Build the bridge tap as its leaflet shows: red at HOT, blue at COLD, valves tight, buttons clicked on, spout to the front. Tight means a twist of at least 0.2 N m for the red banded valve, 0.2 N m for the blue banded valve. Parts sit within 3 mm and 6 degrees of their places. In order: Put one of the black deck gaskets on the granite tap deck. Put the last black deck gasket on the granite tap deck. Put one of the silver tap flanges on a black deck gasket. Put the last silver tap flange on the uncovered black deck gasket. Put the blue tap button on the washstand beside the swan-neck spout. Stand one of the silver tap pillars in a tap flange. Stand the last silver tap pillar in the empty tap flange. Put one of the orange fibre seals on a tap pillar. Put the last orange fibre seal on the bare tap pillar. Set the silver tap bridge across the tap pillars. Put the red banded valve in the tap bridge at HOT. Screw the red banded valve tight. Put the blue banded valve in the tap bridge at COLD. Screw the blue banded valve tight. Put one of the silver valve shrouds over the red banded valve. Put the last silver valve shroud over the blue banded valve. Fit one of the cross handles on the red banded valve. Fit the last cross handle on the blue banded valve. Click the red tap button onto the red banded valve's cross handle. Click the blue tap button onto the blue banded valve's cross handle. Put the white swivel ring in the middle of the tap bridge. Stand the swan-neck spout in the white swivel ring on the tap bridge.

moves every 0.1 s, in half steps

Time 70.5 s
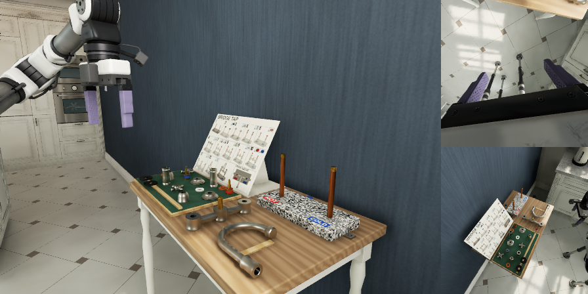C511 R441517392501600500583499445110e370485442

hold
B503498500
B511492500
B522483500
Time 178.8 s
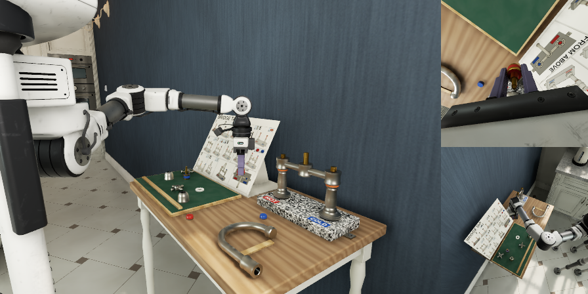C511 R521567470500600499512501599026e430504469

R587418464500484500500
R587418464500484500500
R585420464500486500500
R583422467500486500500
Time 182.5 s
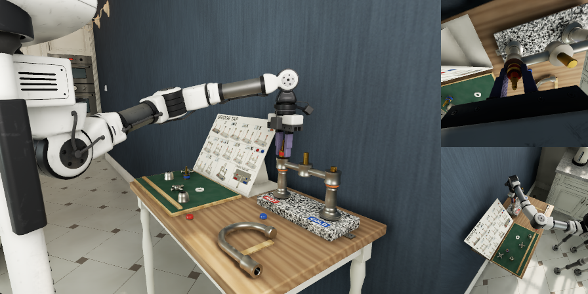C511 R551550456499600500543500410026e462507458

R502500502499570496500
hold
hold
hold
R502502502500500500510
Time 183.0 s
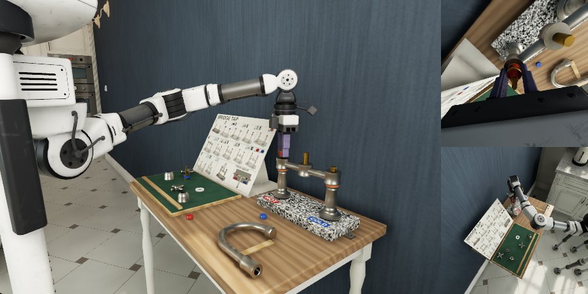C511 R551550456500600500513500401026e462508459

R502502502500500500509
hold
hold
hold
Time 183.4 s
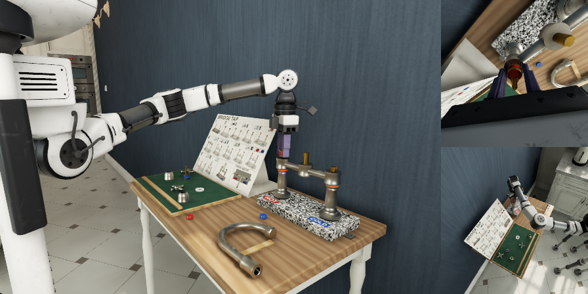C511 R551550456500600500513500401035e462508459

hold
R500498500500476500500
R500498500500430500500
R500500500500396500500
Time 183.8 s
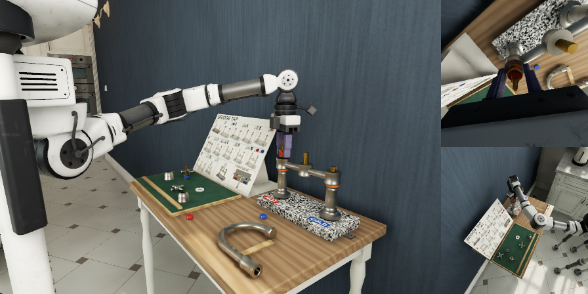C511 R552550457500600500533500406035e462508458

R500500500500382500500
R500500500500382500500
R500500500500380500500
R500500500500380502500
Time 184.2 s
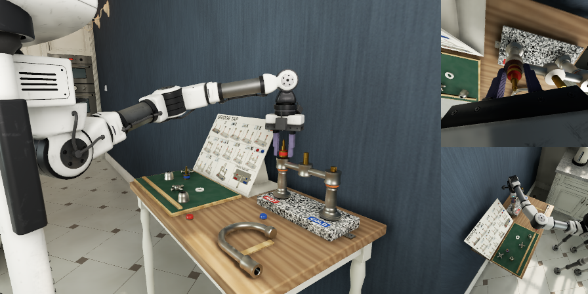C511 R551550456501600500591499460035e461506458

R500498500500380502500
R500500500500382500500
R500500500500382500500
R500500500500382500500
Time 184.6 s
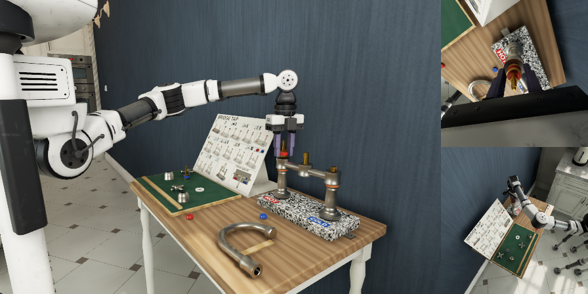C511 R551550456500600500592500540035e461503458

R500500500500380500500
R500500500500380500500
R500500502500380502500
R500500500500382502500e500478492
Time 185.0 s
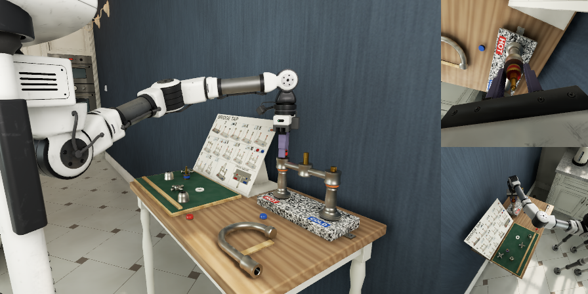C511 R551550457500600500532500595035e461501457

R502500500500382500500
R500498498500380500500
R500500500500380500500
R500500500500382500500
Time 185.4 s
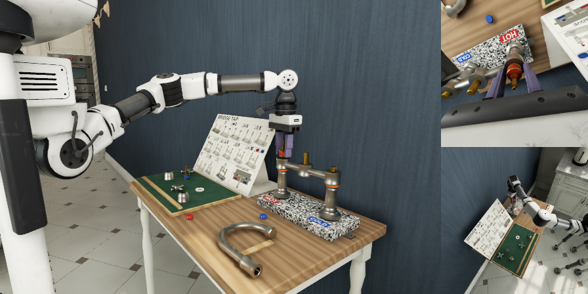C511 R552550456501600500451501587035e461497456

R500500500500382502500e501490496
R500498500500380502500e502500500
R500500500500380502500
R500502500500382500500e500500500
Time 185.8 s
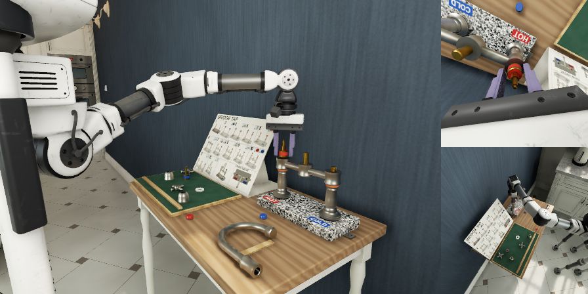C511 R551550457500600500403500523035e461495455

R500500500500382500500e500504502
R500500500500380500500
R500500500500380502500
R500500500500380502500
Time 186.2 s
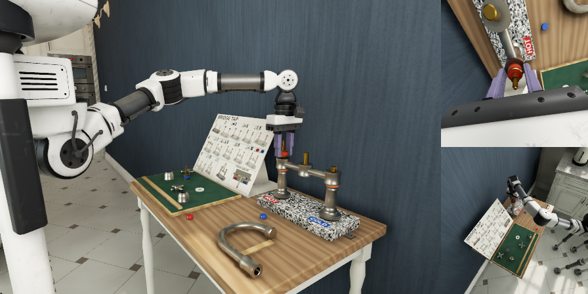C511 R551550457501600500417500444035e460494455

R502498500500382502500
R500500500500406500500
R500500500500450500500
hold
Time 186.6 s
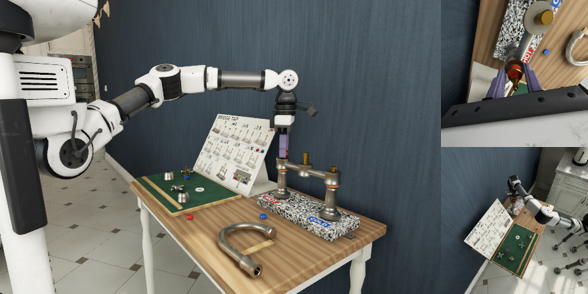C511 R552550457501600500467500406035e460491453

R500500500
R500500500500500500465
hold
R500500500
hold
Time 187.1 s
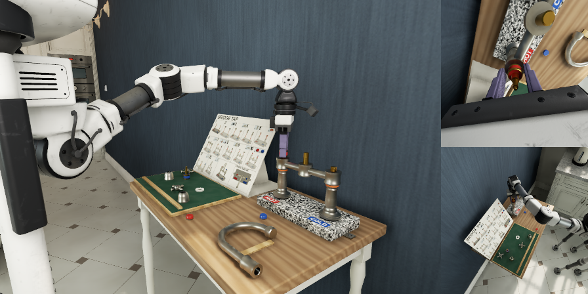C511 R552550457500600500467500405031e461491453

hold
hold
hold
hold
R500500502500526500500
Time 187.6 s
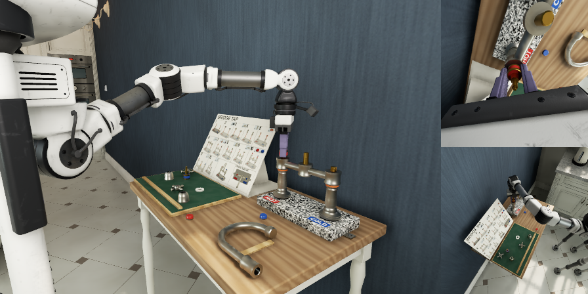C511 R551550456500600499467500406026e461491453

R500500502500570500500
R500500502500606500500
R500500502500618498500
R500500502500620498500
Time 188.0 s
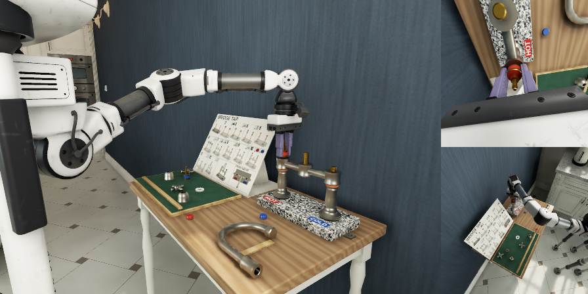C511 R551550456500600499413500450026e461494454

R500500502500622498500
R501500504500622498500
R503500504500622498500
R503500504500620498500
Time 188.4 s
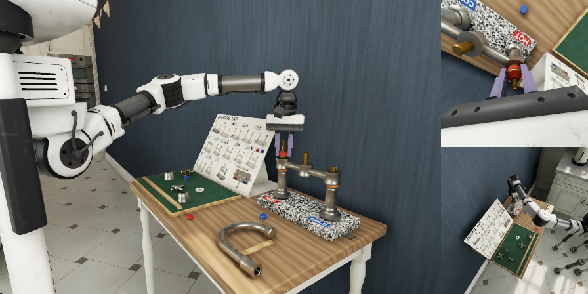C511 R551550456499600500405499531026e461498456

R503500504499620496500
R503500504499622496500
R503500504499622496500
R503500504497622496500
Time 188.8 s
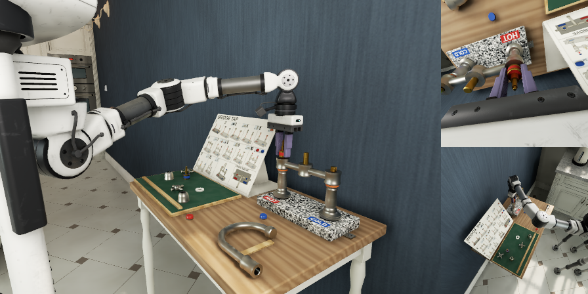C511 R551550456500600501459499591026e461501457

R505500503498620498500
R504500501498620498500
R504500501498622498500
R504500501498622498500
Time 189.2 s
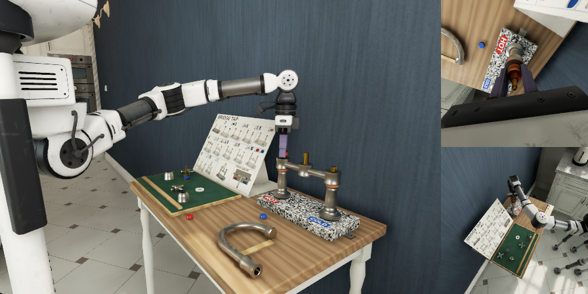C511 R551550456500600501540499591026e461504458

R502500502498622498500
R502500502498622498500
R502500500498622498500
R502500500498622498500
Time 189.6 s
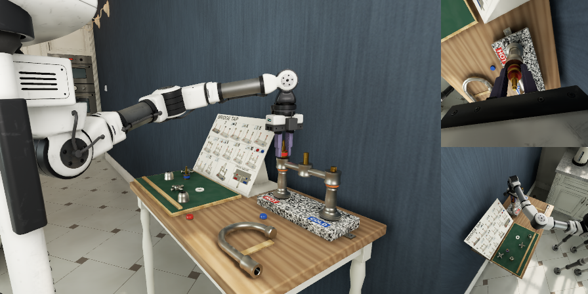C511 R551550457501600500595499531026e461506459

R502500500498622500500
R502498500498620500500
R502498500498620500500
R502498500500620500500
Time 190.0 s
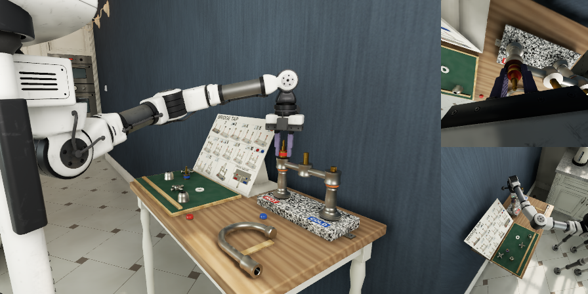C511 R551550456500600500586500450026e462508459

R500498500500620498500
R500498500500620498500
R500498500500620498500
R500498500500596498500
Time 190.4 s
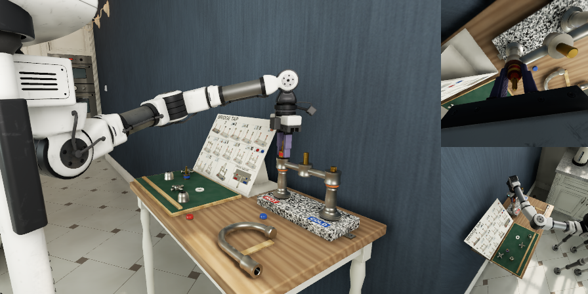C511 R552550456500600500522500402026e463510459

R500498500500550498500
hold
R500498502498502500500
hold
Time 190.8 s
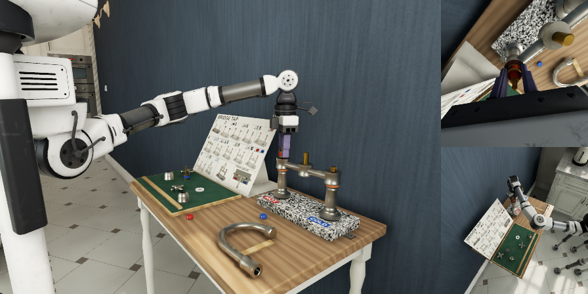C511 R552550456500600500509500400026e463510459

hold
R500498502500498500510
R500498502500498500509
hold
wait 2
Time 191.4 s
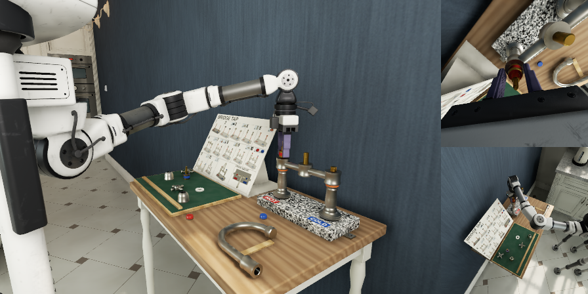C511 R552550457500600500509500400035e463510459

hold
R500502498500494500500
R500500498500454500500
R500500500500410500500
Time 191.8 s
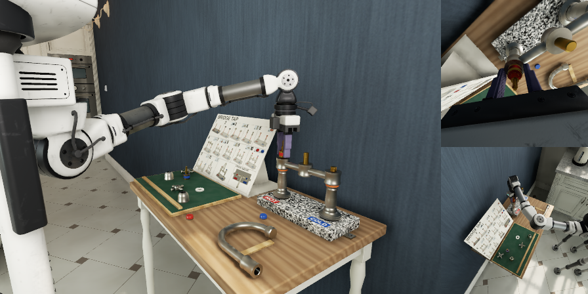C511 R552550456500600500529500404035e463510459

R500500500500386500500
R500500500500380500500
R500500500500380500500
R498500500500380500500
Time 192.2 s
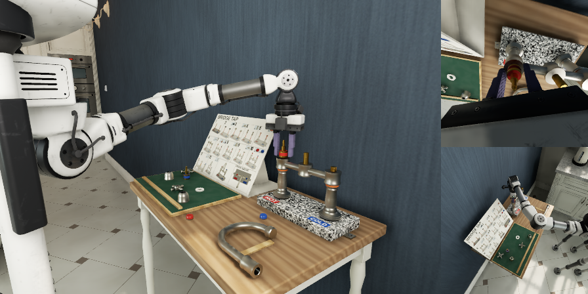C511 R552550456501600500590500457035e462508459

R498500500500380500500
R500498500500380500500
R500500500500380502500
R500500500500380502500
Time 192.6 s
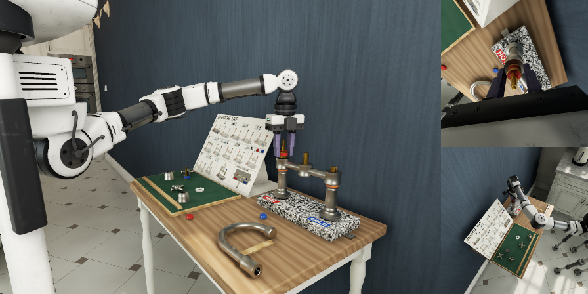C511 R551550456500600500593500538035e462506458

R500500500500380500500
R500498500500380500500e500498500
R500500500500380500500
R502500500500380500500
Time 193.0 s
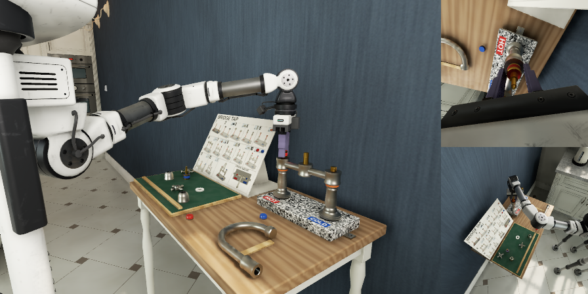C511 R552550456500600500534500594035e462505458

R500500500500380500500
R500500500500380500500
R500500500500380502500
R500500500500380502500
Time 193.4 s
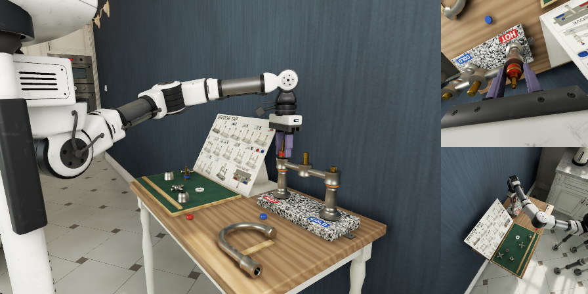C511 R552550456500600500453500588035e461502457

R500500500500380500500
R500500500500380500500
R500498500500380500500
R500500500500380502500
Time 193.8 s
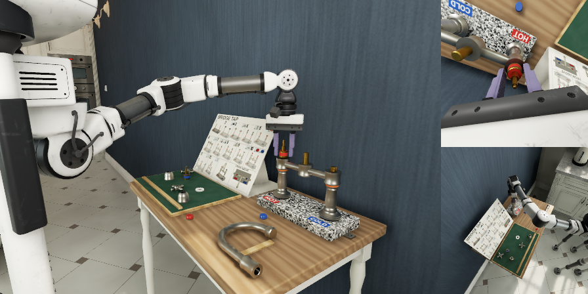C511 R552550456501600500403501524035e461499457

R500500500500380502500
R500500500500380502500
R500500500500380500500
R500500500500380500500
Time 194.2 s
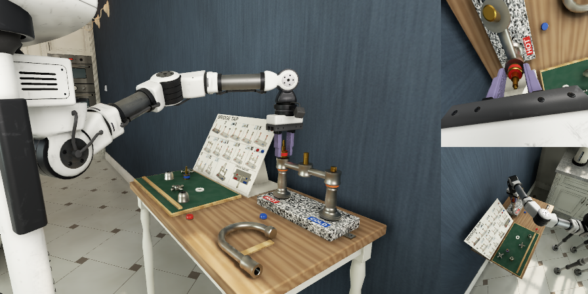C511 R551550457501600499417500444035e461496455

R500500500500380500500
R502500500500388502500
R500498500500426502500
hold
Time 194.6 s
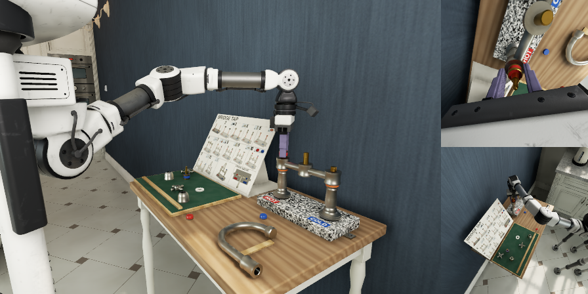C511 R552550456500600500467500406035e461492454

hold
R500500500500500500465
hold
hold
hold
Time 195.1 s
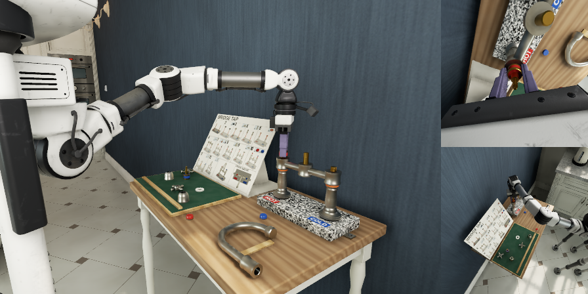C511 R551550456500600500467500406026e461492454

hold
hold
R500500502500508500500
R500500502500546500500
R500500502500590498500
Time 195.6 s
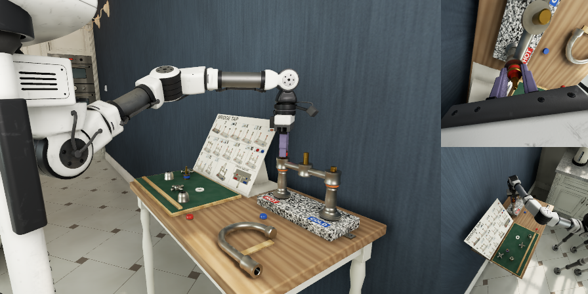C511 R551550456500600500457500410026e461493454

R500500502500616498500
R500500502500620498500
R500500502500620498500
R500500502500622498500
